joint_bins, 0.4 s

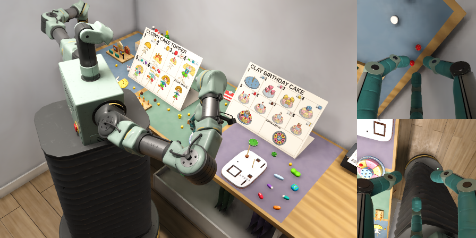R joints 130 68 -98 124 -110 133 7, 330 -326 1112, 1 0 -100, -100 -5 0, 53, tips 0 -35 147, 30 17 147, -30 18 146. L joints 77 104 -91 65 -115 92 108, 164 804 882, -3 9 -99, -99 10 4, 25, tips 0 21 146, 18 -10 146, -18 -10 146. Torso joints 331. Base. Camera -177 -1064 2018, 34 64 -68, 90 -44 4

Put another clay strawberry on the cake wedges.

128 128 128 128 128 128 128 95 128 128 128 128 128 128 128 128 128 128 128 128 128 128 128 128 46 128 128 128 128 128 128 128 128 128 128 123 143 128
